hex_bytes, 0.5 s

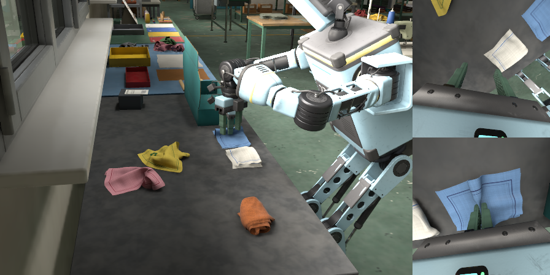R 111 675 1641, -1 100 0, -17 0 99, 4. L 93 551 1361, 0 100 0, 77 0 64, 60. Base. Camera 710, 1 40 92, 100 -2 0

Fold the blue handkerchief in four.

8007A85ED800800800F2380080080080080080074D800800800
